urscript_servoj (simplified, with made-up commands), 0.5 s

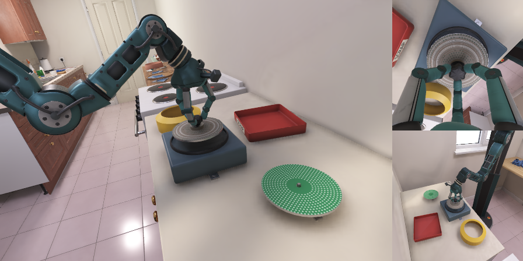R joints 28 25 98 -10 -83 -168, 496 -245 1032, 0 -1 -100, -74 68 0, 30, tips 0 -23 152, 20 12 153, -20 12 152. Torso joints 813. Base. Camera 39 -554 1263, 74 51 -45, 50 -85 -15
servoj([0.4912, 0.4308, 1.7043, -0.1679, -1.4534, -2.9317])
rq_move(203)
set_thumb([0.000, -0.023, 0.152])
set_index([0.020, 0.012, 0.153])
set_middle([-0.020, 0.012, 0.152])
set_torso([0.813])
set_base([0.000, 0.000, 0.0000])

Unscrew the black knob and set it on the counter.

servoj([0.4208, 0.4882, 1.6041, -0.5114, -1.5991, -2.4158])
rq_move(187)
set_thumb([0.000, -0.028, 0.152])
set_index([0.025, 0.014, 0.152])
set_middle([-0.025, 0.015, 0.152])
set_base([0.000, 0.000, 0.0001])
